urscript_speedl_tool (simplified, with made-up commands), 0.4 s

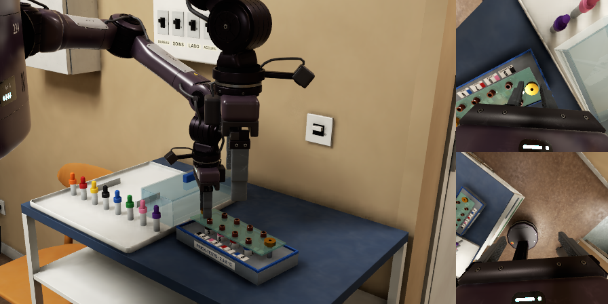R 16 265 699, 0 100 0, 5 0 -100, 110. L -44 548 1200, 0 100 0, -20 0 98, 34. Base. Camera 620, 1 31 95, 100 -2 0

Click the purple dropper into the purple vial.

right: speedl(in_tool([0.000, 0.000, 0.000, 0.00, 0.00, 0.00]), a=5)
right: rq_move(0)
left: speedl(in_tool([0.002, -0.001, 0.001, -0.01, -0.01, -1.94]), a=5)
left: rq_move(176)
set_base([0.000, 0.000, 0.000])
